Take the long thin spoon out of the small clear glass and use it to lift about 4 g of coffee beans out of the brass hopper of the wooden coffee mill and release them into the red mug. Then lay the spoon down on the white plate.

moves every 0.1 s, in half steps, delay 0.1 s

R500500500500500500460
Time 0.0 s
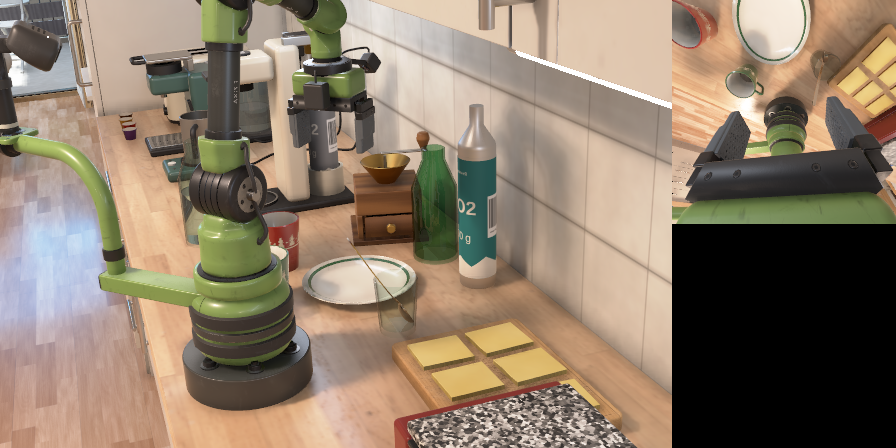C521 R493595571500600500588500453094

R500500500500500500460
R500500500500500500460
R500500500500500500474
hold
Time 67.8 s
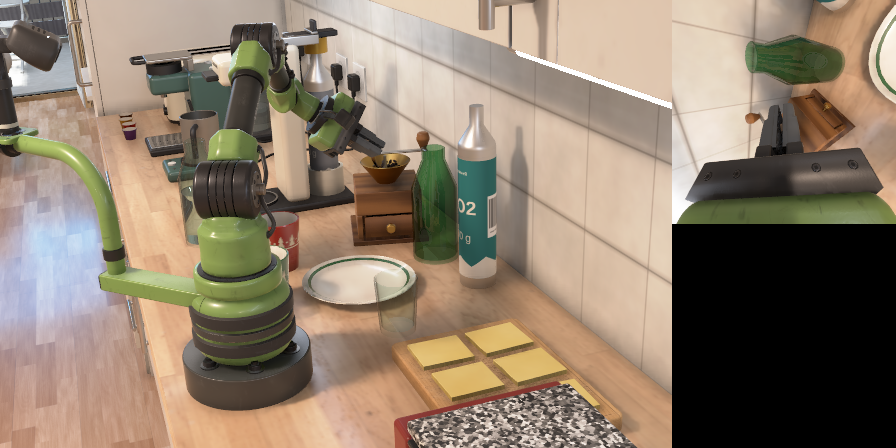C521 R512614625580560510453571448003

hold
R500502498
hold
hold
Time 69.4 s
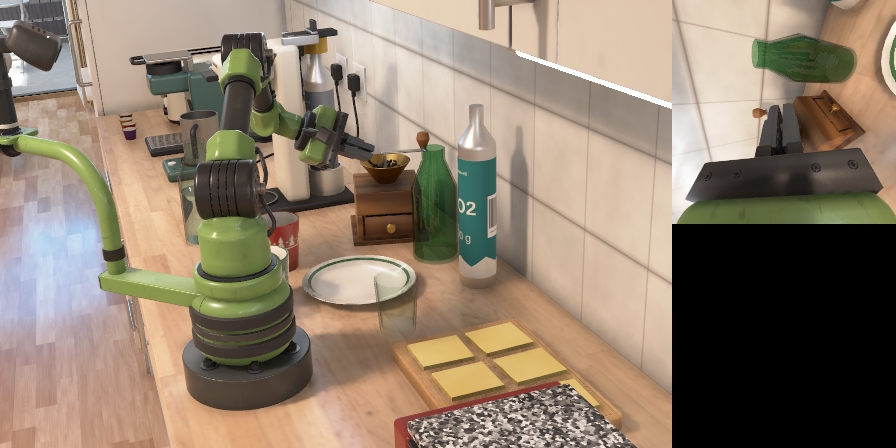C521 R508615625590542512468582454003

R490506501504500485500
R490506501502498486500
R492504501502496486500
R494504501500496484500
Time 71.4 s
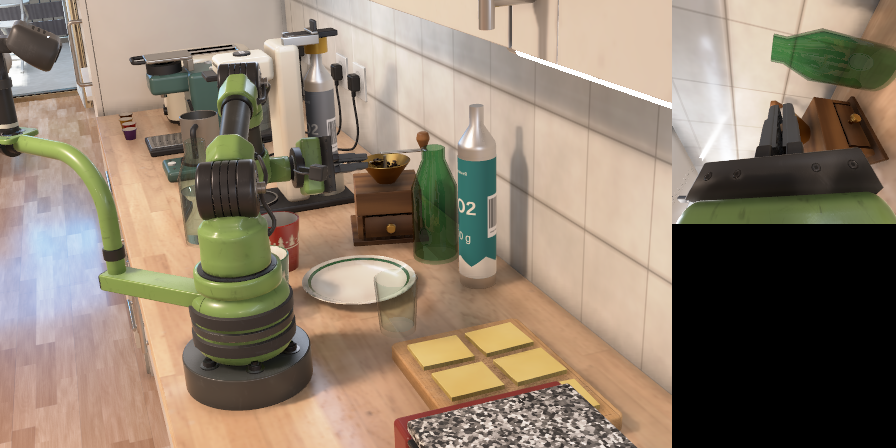C521 R506619625597505525505593464003

R508514499514496502500
R508512499512496500500
hold
R502504500504498500500
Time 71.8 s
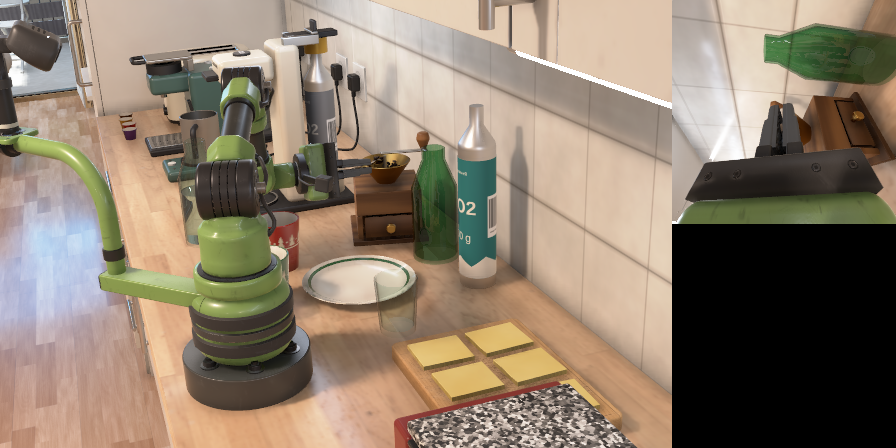C521 R507621625596503527505596472003

hold
hold
hold
hold
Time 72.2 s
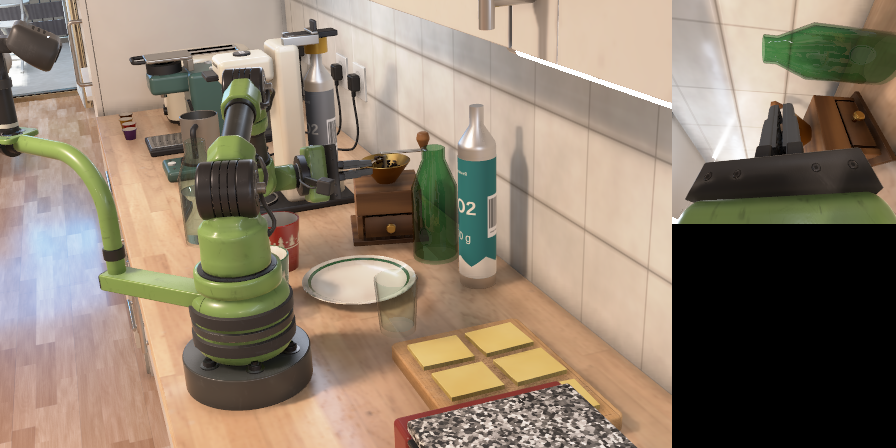C521 R507621625596503527505596473003

hold
hold
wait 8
R494500501500504502500
R488500501500508502500
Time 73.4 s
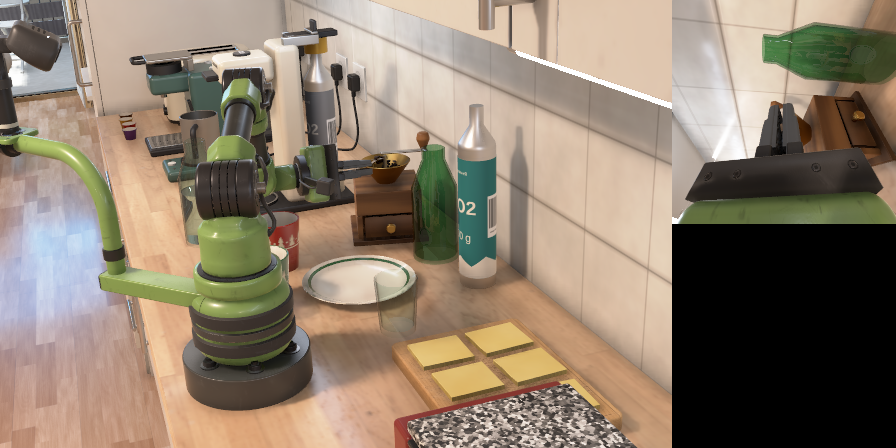C521 R507621625596503527505596473003

R476496505500514502500
R467494506500520502500
R464492504500522502500
R466492500502518502500
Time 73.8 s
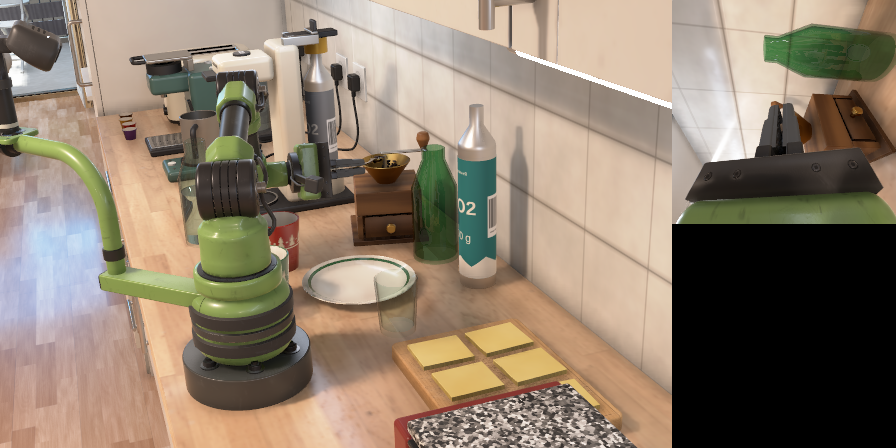C521 R504620626598504520502596473003

R473490493
R480488488
R488480487498502500500
R493474489496500500500
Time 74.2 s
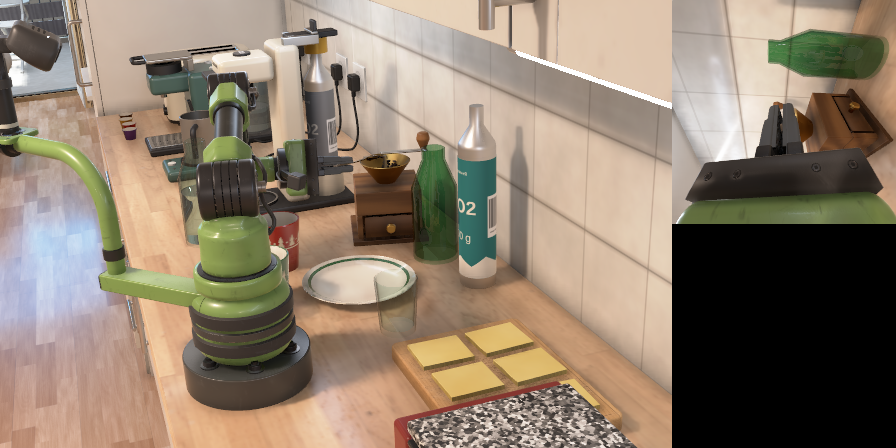C521 R499619625599504514499597474003

R495464493
R498460496494500503500
R500462500
R502470500496500502500
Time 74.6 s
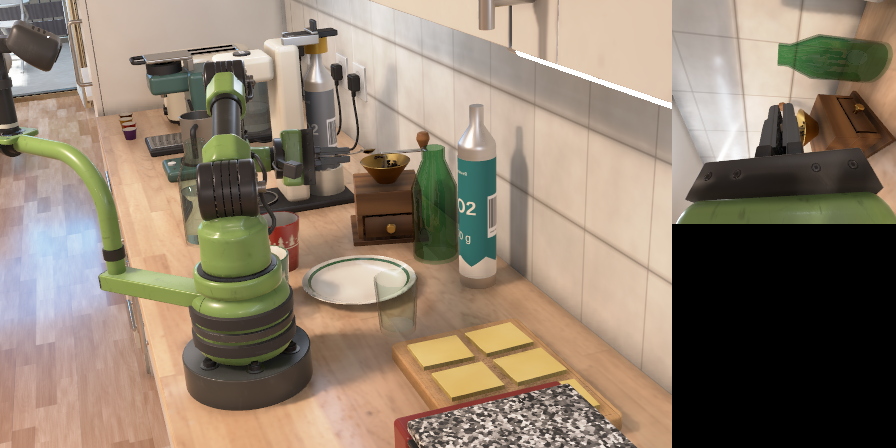C521 R499614624599506514499596471003

hold
hold
hold
hold
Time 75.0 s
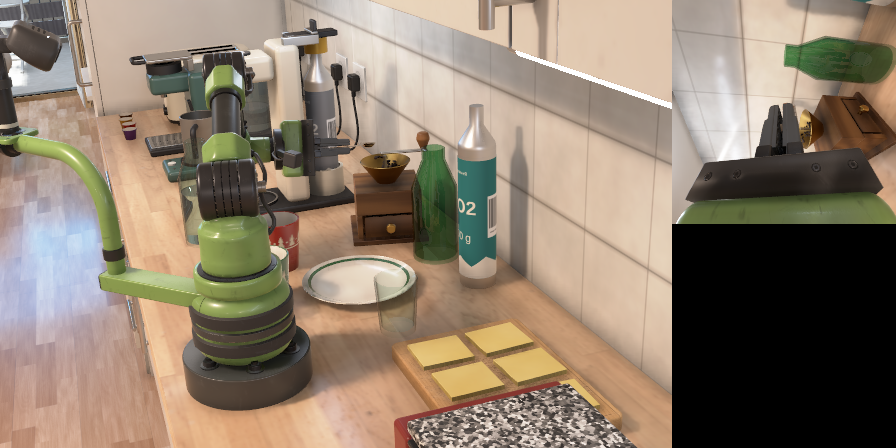C521 R499611623599507514498595470003

R504490503496502500500
R509480509492504501500
R518462514484508504500
R522448515476512505500
R524440511465512508500
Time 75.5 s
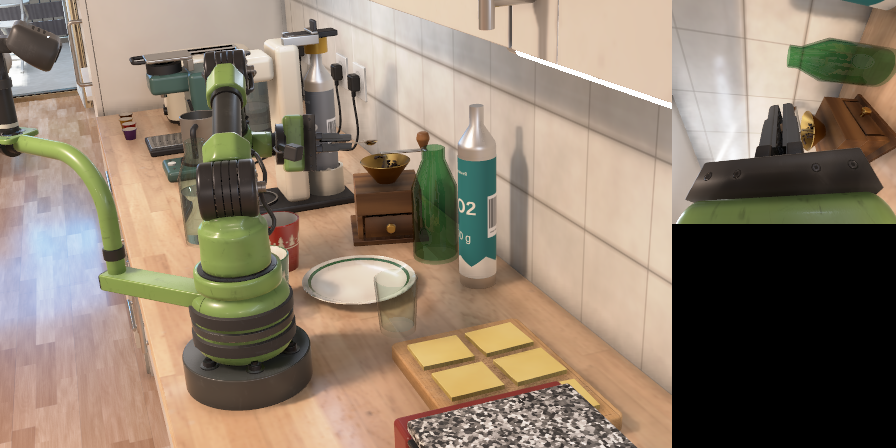C521 R500608624599508512497594467003

R521442503455512510500
R515450494445508511500
R511458489441506513500
R509462491440504518500
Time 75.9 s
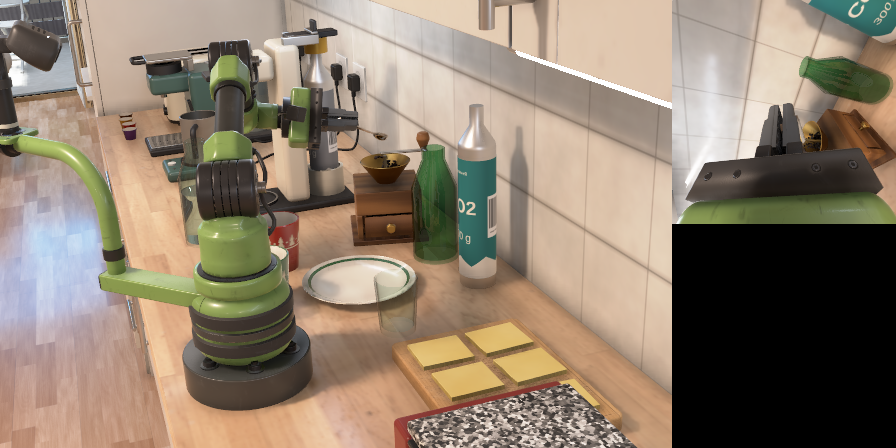C521 R503599625599514503489585448003

R510462499442502521500
R514462512447502527500
R517462524453500528500
R515468526465498527500
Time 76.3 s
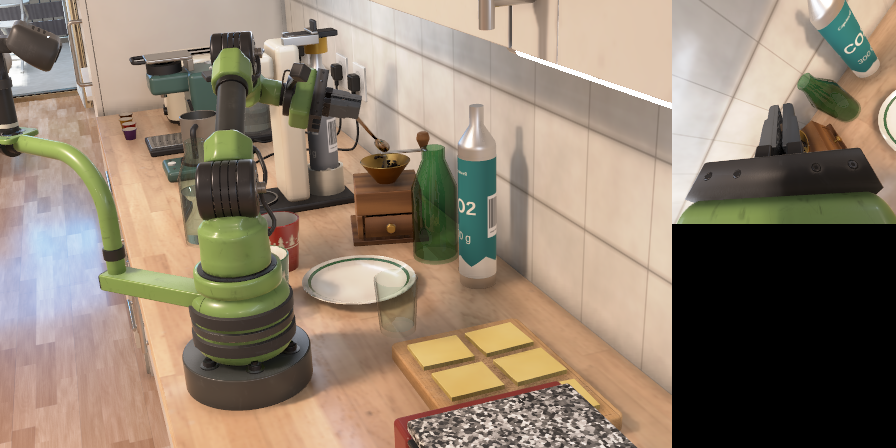C521 R505593625597524495480563425003

R513476523476498521500
hold
hold
hold
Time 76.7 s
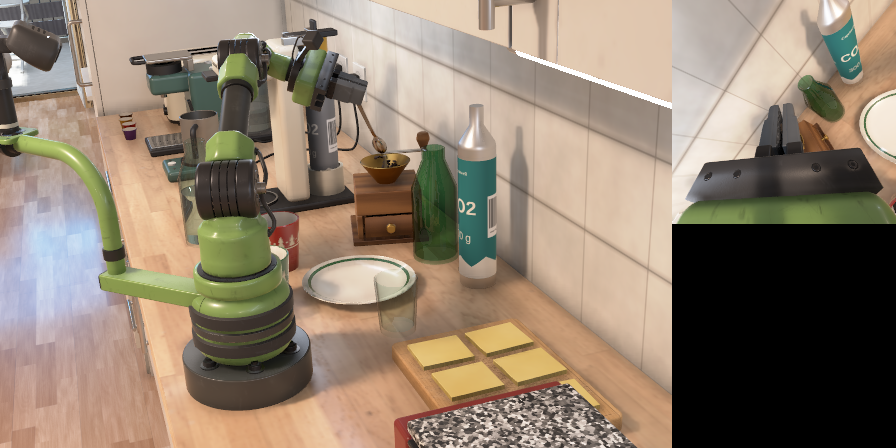C521 R507589628593535490473547416003

R500500502498500500500
R500500500
hold
R500500500
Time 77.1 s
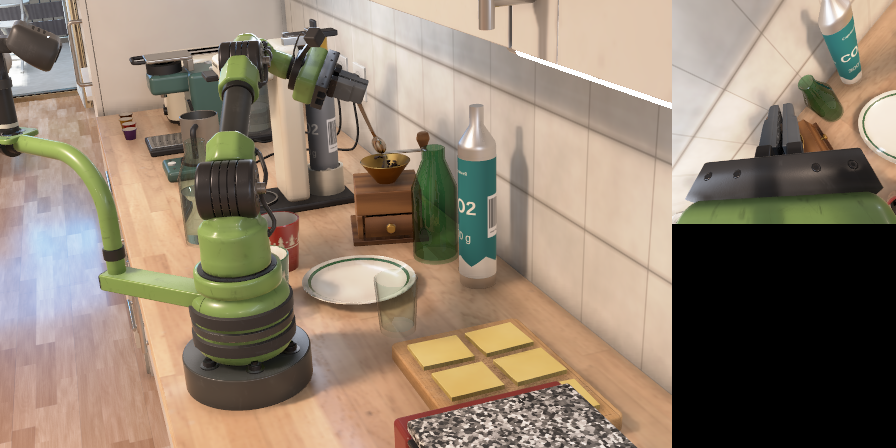C521 R507589629593536490473546415003

R502510502
R502522504
R505538505
R505548507500498502500
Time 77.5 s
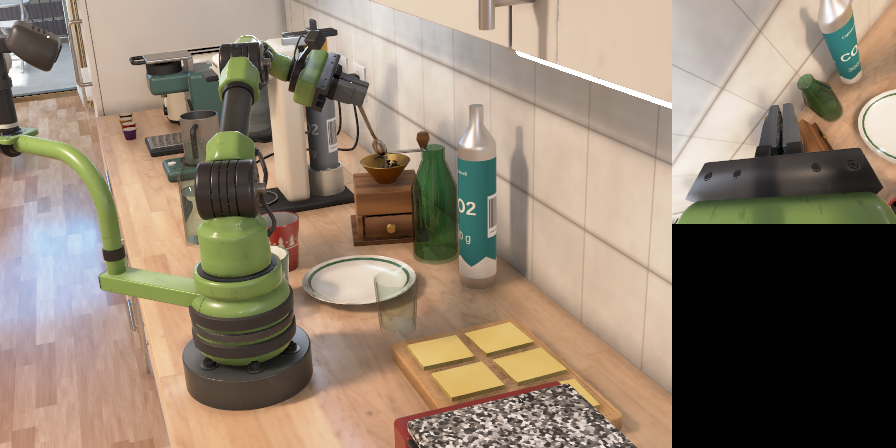C521 R507591629593536490473546415003

R509548509500496504500
R511544509501492506500
R513538510501492508500
R514532512501490508500
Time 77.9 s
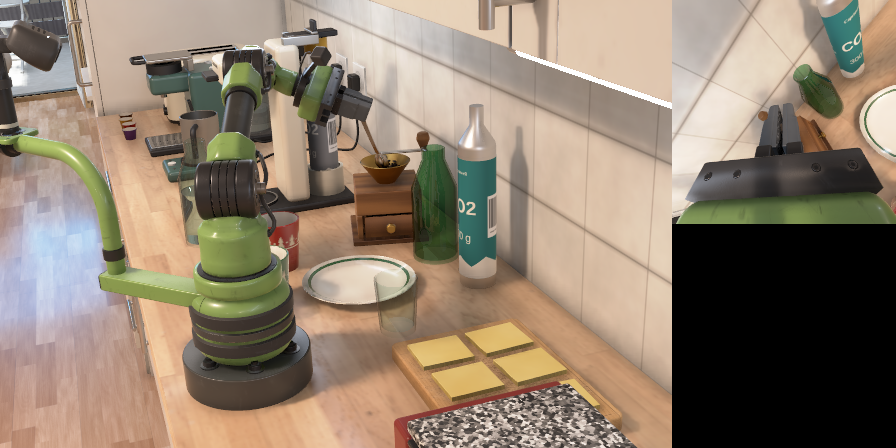C521 R509598630592538492474545415003

R514528512
R511524511500494502500
R509522511500494498500
R507520509501492496500
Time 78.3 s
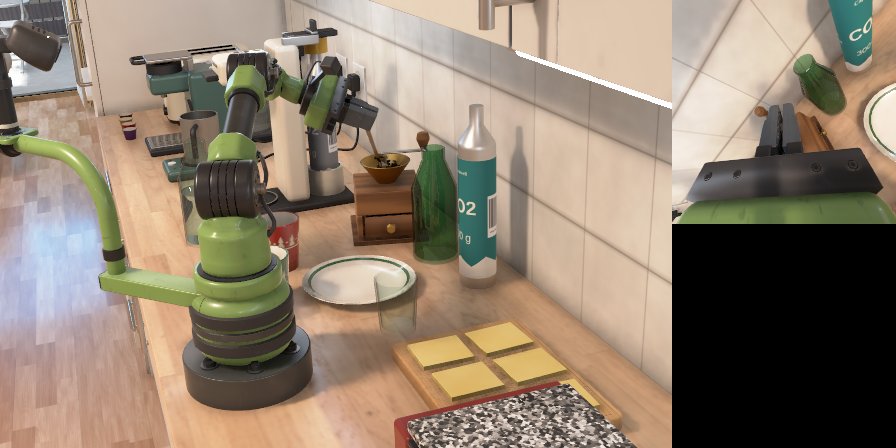C521 R511602632592540496476545414003

R507518505503488490500
R508514499506482485500
R509512493508476483500
R508514487512474482500
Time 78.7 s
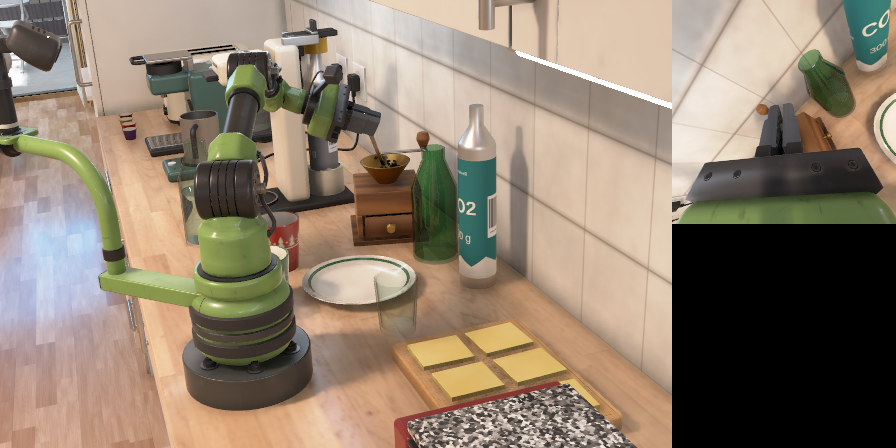C521 R512605633594534503485549414003

R510516481516476486500
R509518475523480489500
R511520472527484491500
R513520472529484492500
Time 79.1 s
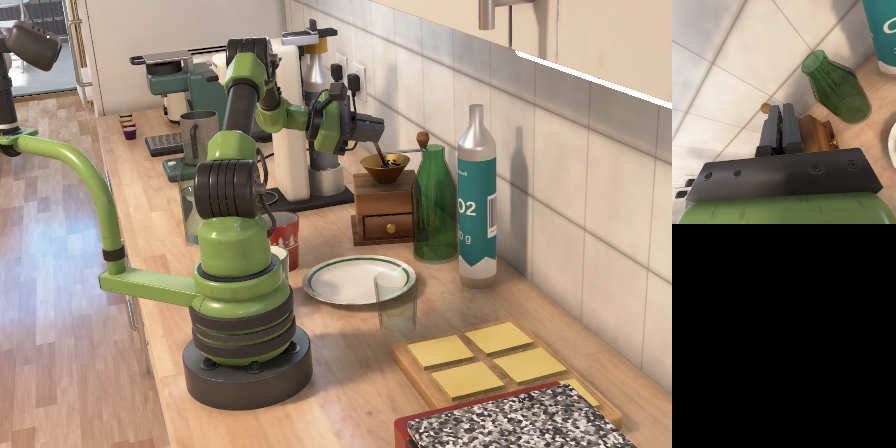C521 R513607630595526519501558418003

R511520474527486493500
R509518479525488493500
R506514485518492496500
hold
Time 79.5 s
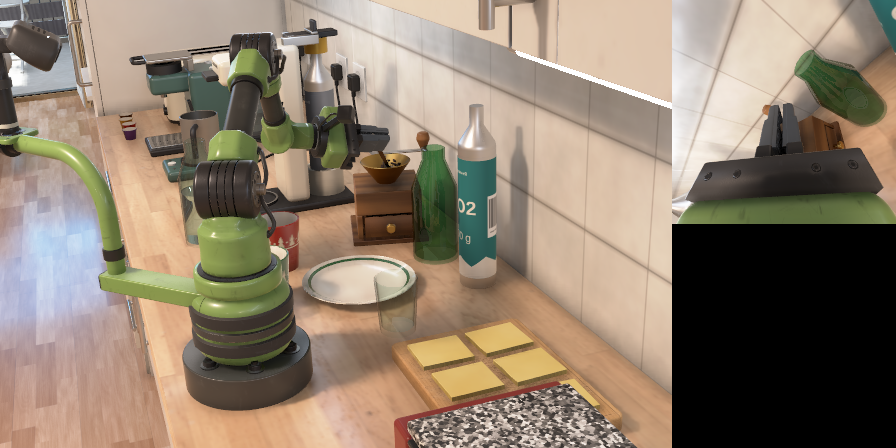C521 R515610626594518530510569428003

hold
hold
hold
hold
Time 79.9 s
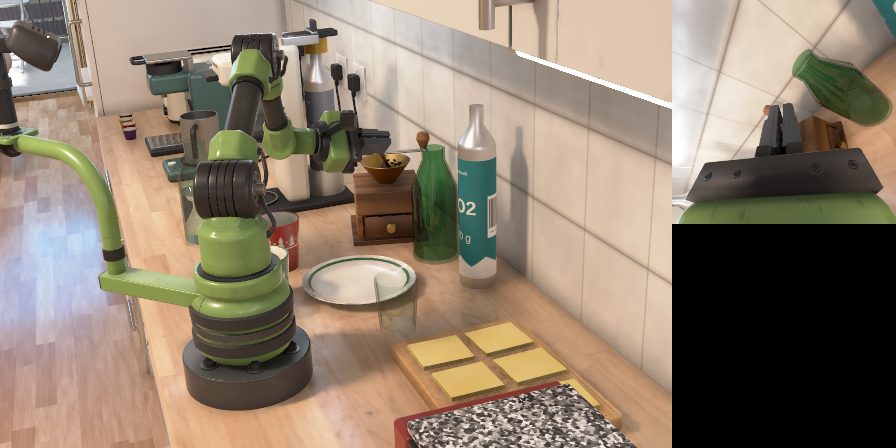C521 R515611626593517532511572431003

hold
hold
hold
R502502498498502502500
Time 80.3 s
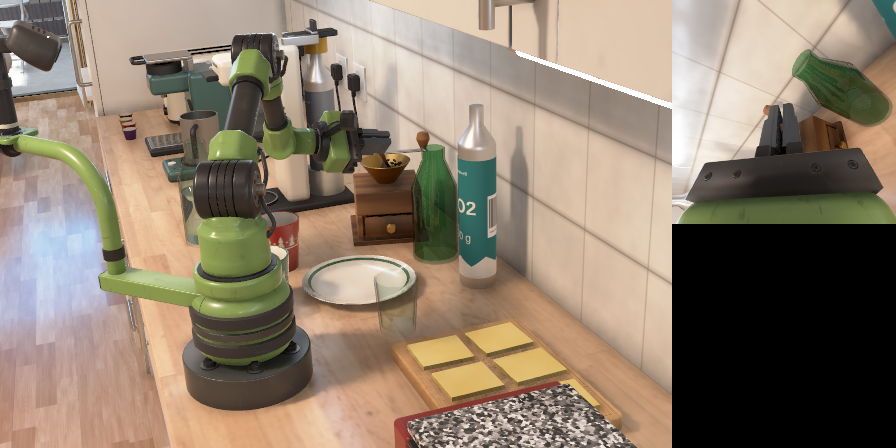C521 R515611626593517532511572431003

R502502498500506504500
R503502496503508508500
R503504496505510509500
R501504496507510511500
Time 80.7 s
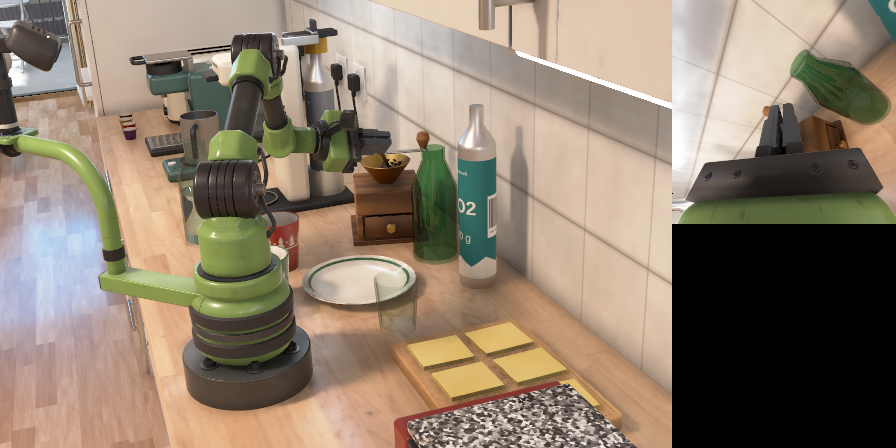C521 R516611626594518530508572432003

R501504496507510511500
R501502496507512511500
R502502498507510511500
R502502498507510511500
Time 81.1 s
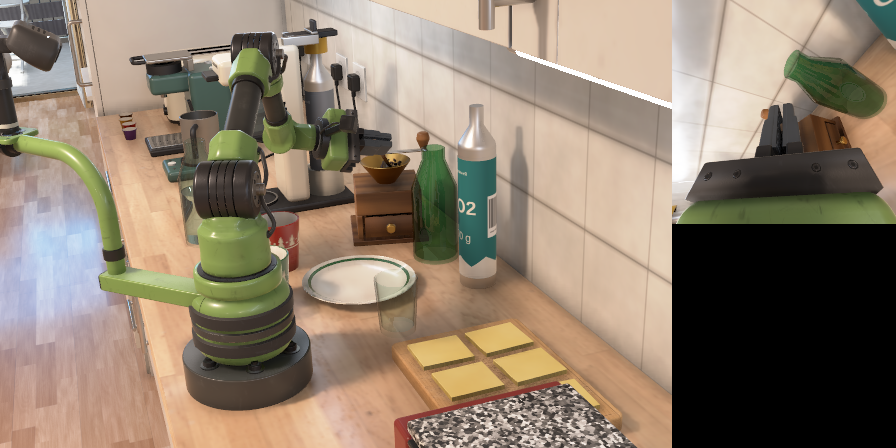C521 R516611625594523525499576435003

R502504498509510511500
R502504498509512511500
R500504496509512511500
R500504496509510511500
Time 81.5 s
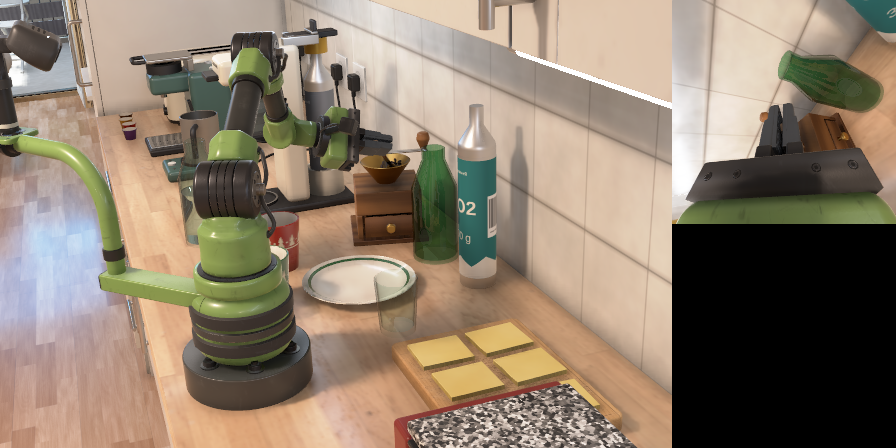C521 R516612625594528521491579439003

R500504496509510511500
R500506496511508509500
R500508496513508506500
R499510494515506506500
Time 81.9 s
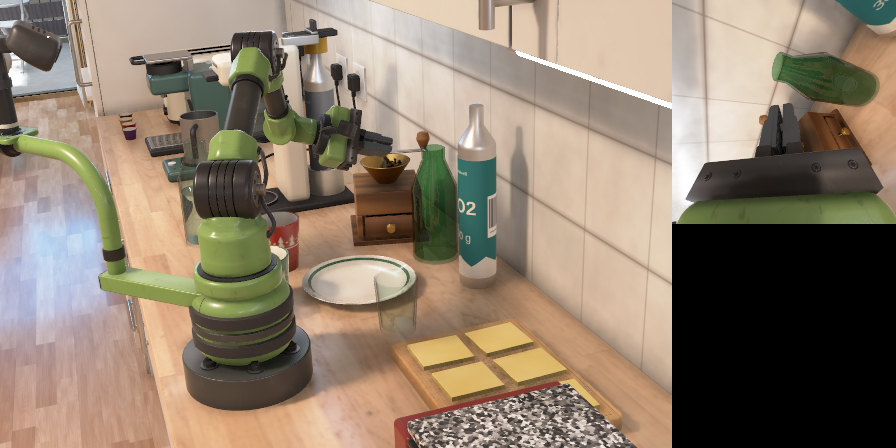C521 R516613624593532518483581444003

R499512494515506506500
R499512494517506506500
R499512494517506504500
R497512494517506504500
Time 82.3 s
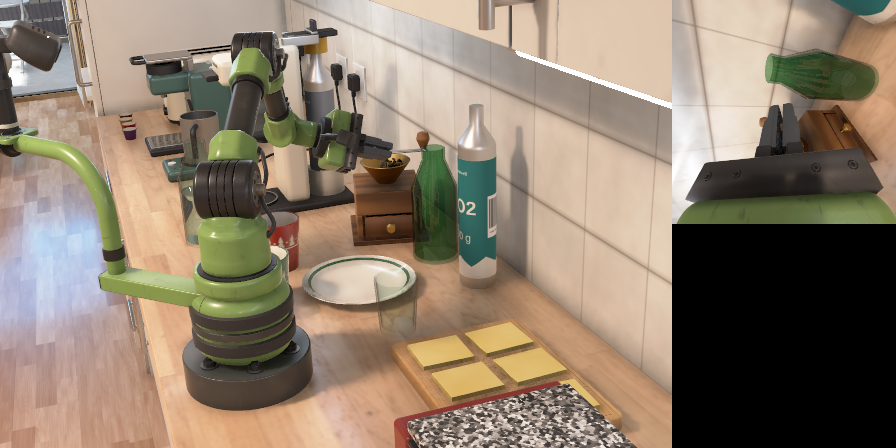C521 R516615623593533518479585452003

R498512496517506504500
R498512496515506506500
R498512496515506506500
R498512496515506504500
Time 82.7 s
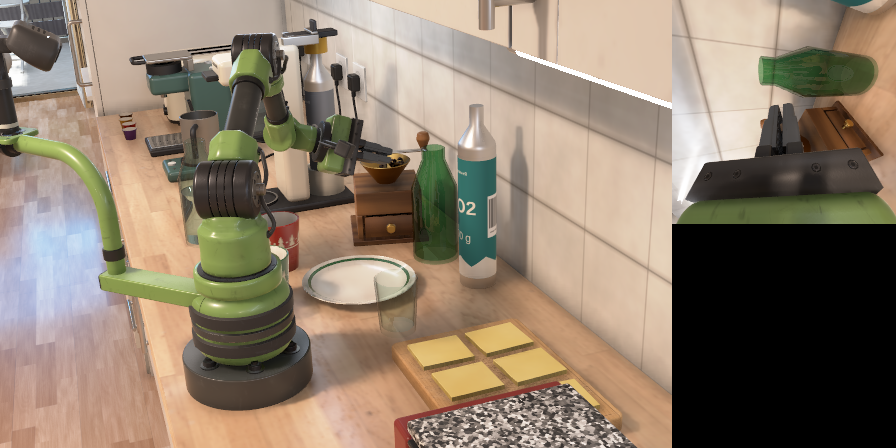C521 R515616622592534518475588460003

R496512499516506502500
R494514499516506498500
R492512501515508494500
R490512501513508492500
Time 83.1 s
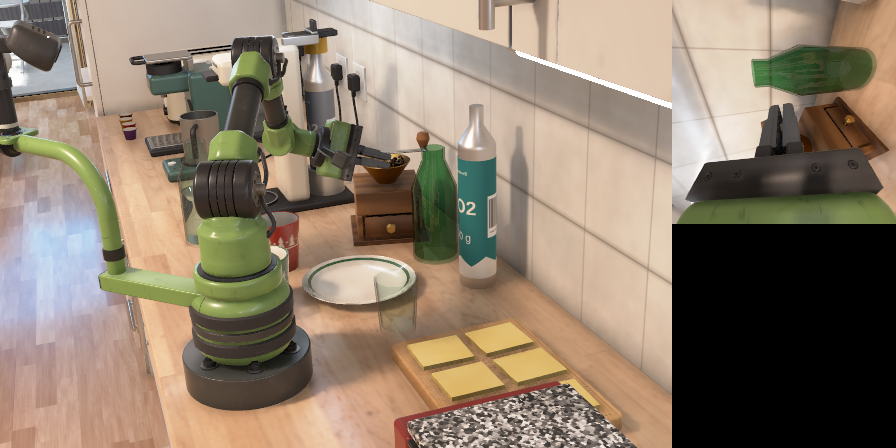C521 R515618622593533517473591468003

R490514501513508490500
R490514501513506490500
R492514501513506490500
R492512503513506492500
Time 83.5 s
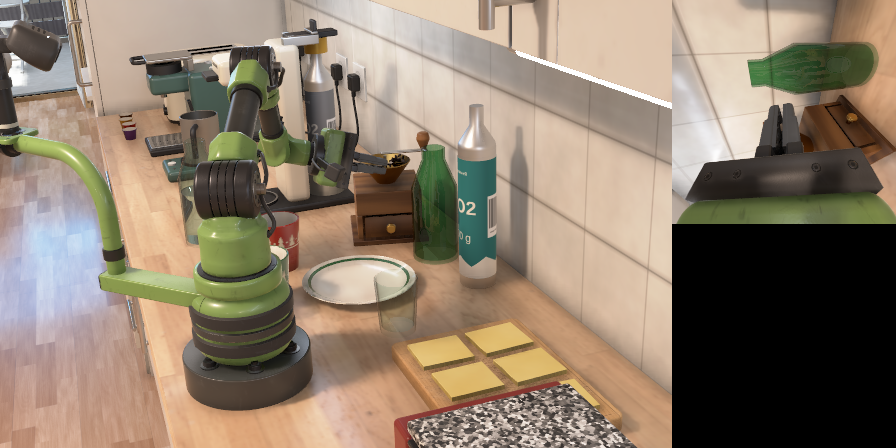C521 R513621622595527516477594476003

R494510503511506493500
R494508503
hold
R498502500
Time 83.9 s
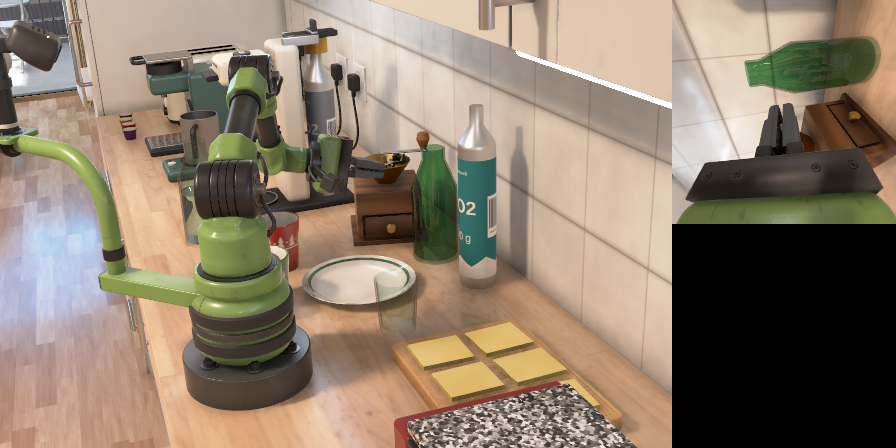C521 R512622623596523514480596482003

hold
hold
hold
hold
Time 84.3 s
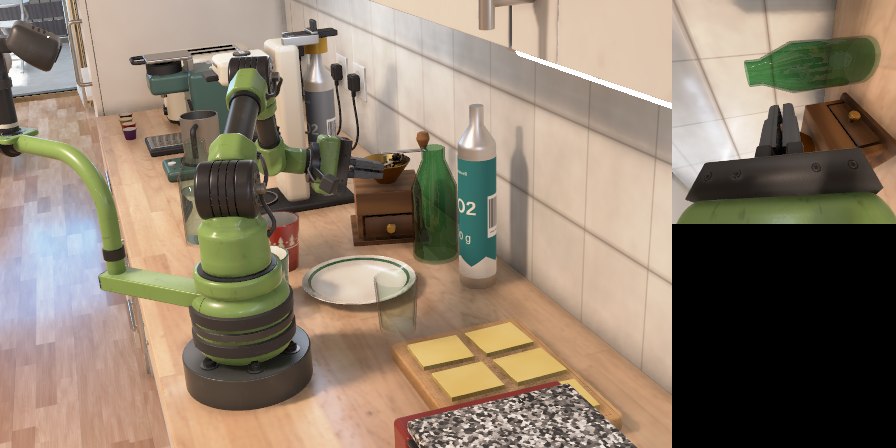C521 R512622623596522514480596482003

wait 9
R504500498500498498500
R505500493497494494500
R510498487497492490500
R508498483494490487500
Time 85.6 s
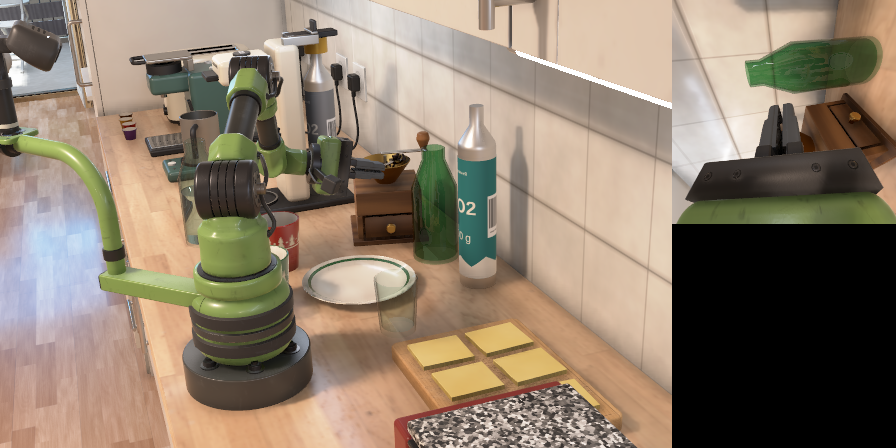C521 R513622622596521516482597482003

R500496482493498489500
R486492484491506491500
R472490487490520497500
R463490493490528501500
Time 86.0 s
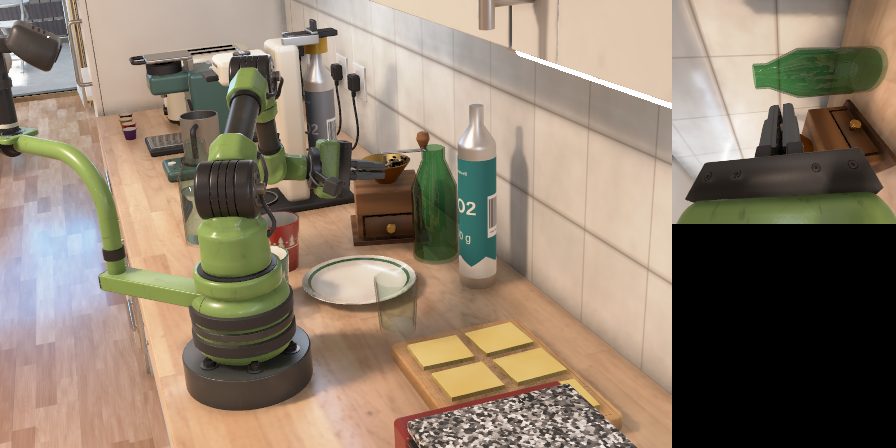C521 R512621620597515517488597479003

R455490498490532503500
R454490500490532503500
R459488497491530505500
R467488494493524505500
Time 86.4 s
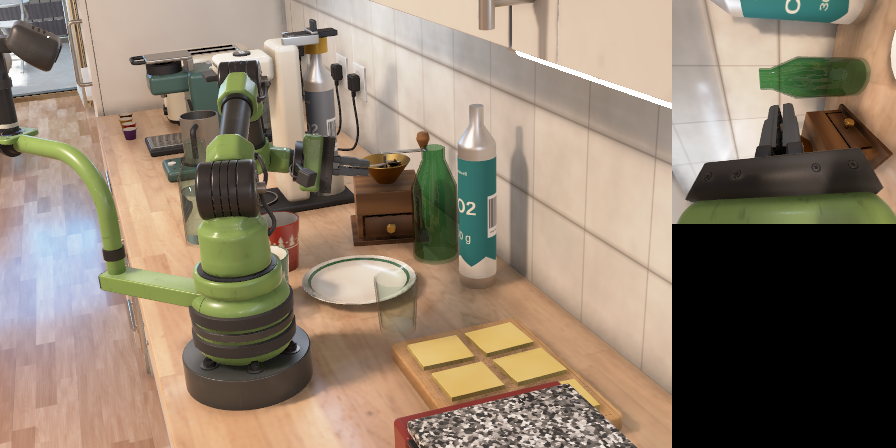C521 R506619619599517499484596476003

R480486486495510505500
R494484481496498502500
R503480479500492502500
R508478481504492503500
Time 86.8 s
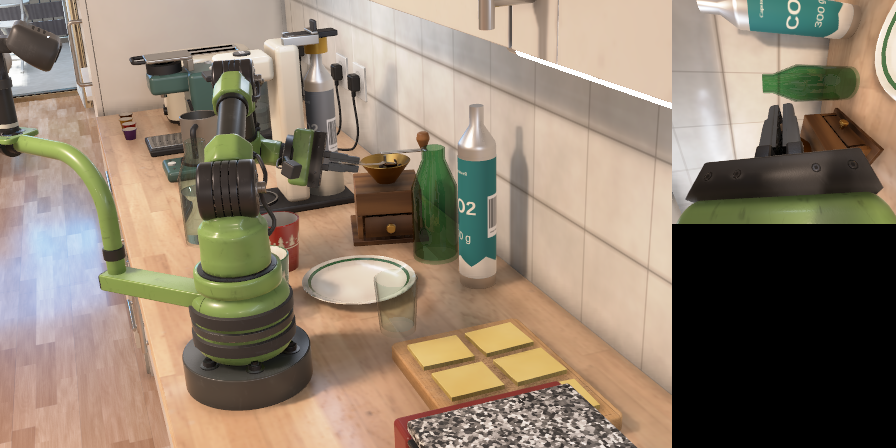C521 R503617618598519493480595475003

R506474485509496505500
R503474490513500506500
R499476494511502507500
R500482498509502505500
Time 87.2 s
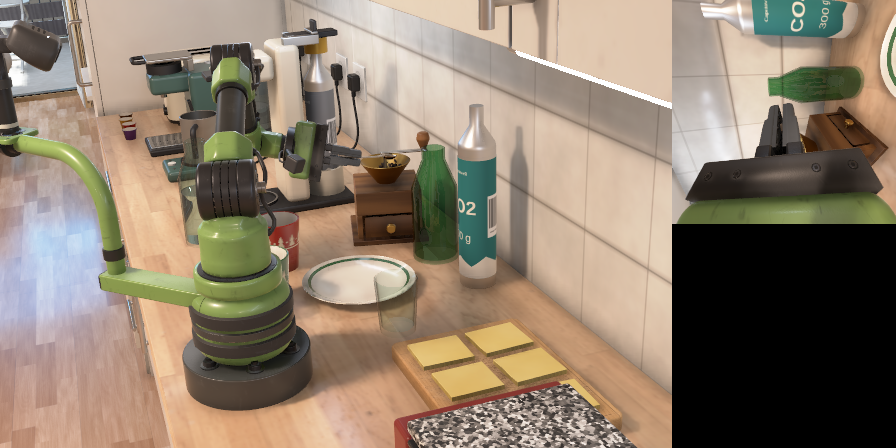C521 R504613615598522497478595478003

hold
hold
R500498500502500500500
hold
hold
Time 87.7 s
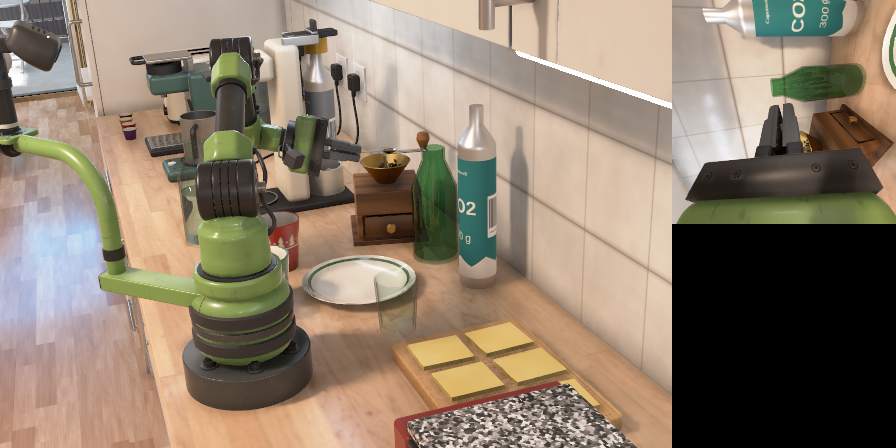C521 R504612615597524497476595481003

hold
R502490500496498500500
R504480500488494501500
R510460499476488503500
R516444500466484504500
